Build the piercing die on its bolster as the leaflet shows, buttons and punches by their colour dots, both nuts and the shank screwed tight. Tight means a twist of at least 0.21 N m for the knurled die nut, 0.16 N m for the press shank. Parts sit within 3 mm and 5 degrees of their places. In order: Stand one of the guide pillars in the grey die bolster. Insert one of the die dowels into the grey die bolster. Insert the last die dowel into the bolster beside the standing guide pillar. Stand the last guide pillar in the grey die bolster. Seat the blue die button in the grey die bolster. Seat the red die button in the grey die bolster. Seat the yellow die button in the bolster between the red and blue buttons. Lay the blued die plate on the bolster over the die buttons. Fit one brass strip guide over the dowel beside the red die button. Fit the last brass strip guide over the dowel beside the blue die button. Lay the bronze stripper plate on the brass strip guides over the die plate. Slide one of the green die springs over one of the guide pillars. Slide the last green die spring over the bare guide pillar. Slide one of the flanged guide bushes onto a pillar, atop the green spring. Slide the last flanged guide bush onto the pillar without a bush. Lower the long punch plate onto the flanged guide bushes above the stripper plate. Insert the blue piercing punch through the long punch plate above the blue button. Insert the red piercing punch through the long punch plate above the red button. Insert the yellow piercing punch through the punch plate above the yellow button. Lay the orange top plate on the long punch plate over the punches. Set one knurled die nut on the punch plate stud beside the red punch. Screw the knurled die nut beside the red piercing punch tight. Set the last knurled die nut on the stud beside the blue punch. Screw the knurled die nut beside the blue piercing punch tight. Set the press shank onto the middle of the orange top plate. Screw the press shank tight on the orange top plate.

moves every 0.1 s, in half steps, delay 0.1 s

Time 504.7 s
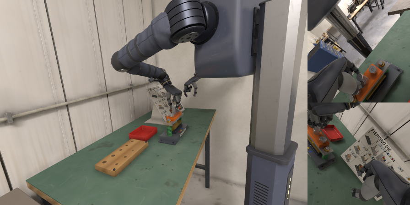C512 R561548511503600502402503520025t515519624i515575625m507544574r490541566l479539560e661490497 L522554458501600500433501574007t519467624i515435625m507455563r490457556l478458551e462487419

L498498498500504500500
L498498498500520500500
L498498498500532500500
L498498498500524502500
Lt493462480i508544474
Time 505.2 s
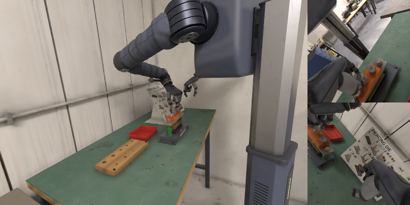C512 R560548511503600502402503520025t515519624i515575625m507544574r490541566l479539560e661490497 L522554458501600500442501581007t520467623i515435625m507455563r490457556l478458551e463487421

hold
L496498497500504500500
hold
hold
L504498501502520500500
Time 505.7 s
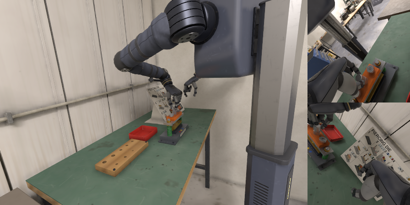C512 R560548511504600502402503520025t515519624i515575625m507544574r490541566l479539560e661490497 L522554457501600499445501583007t516467623i516435625m507455563r490457556l478458551e464486422

L504498501502534500500
L504498503500526500500
Lt511465480i506536479
Lt511476486i501502502
Lt510478488i500499505
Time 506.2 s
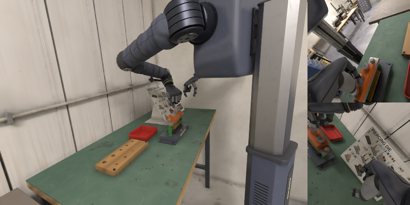C512 R560548512504600501402503520025t515519624i515575625m507544574r490541566l479539560e661490497 L521554458500600499459501591000t511449616i522472607m507455563r490457556l478458551e467486425

Li500501502
Lt509477486i501504497
Lt508476485i501505496
L502498498500500500500i501505496
L503498496t507478486i501504496
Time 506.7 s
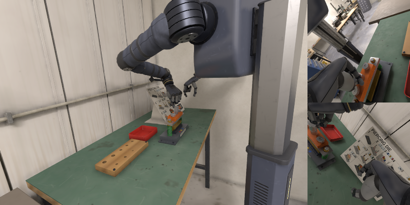C512 R560548512504600501402503520025t515519624i515575625m507544574r490541566l479539560e661490497 L521554459500600500459500591000t511447617i521471611m507455563r490457556l478458551e467485425

Lt508480488i502504496
Lt507480489i502504496
L506498493i502503496
Lt506484492i501499499m500499498r499499499l500499499
Lt505491496i500494503r499499498l500499498
Lt504498500i499488507m500499497
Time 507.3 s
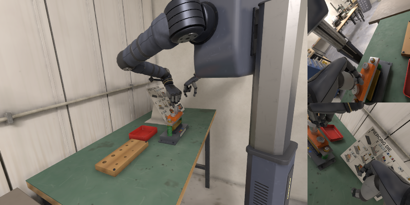C512 R560548512504600502402503520025t515519624i515575625m507544574r490541566l479539560e661490497 L521554459500600500459500591000t511446618i521469610m507454563r490457555l478457550e467485425

Lt503506504i498483509r500499498l500499498
Lt502512506i498478510m500499498r500499498
Lt502514507i499479510m500501500r500500501l500501501
L505496497t502513506m500502503r500501503l501502504
L505488497t503510504i500485506m500503505r500501505l501503505
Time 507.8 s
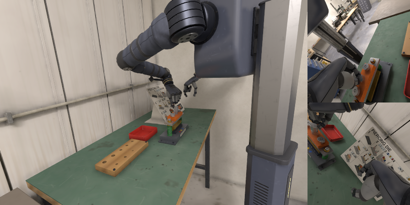C512 R560548511504600502402503520025t515519624i515575625m507544574r490541566l479539560e661490497 L521554458500600500459500591000t509455624i520455617m507453561r490457554l477457549e467485425

L504482499t503501501i499486504m500502513r500503511l501503510
L504478499
L504478499t501498500i498490503
L502478498i497492502
L500484500t501499499i498496501r500500501
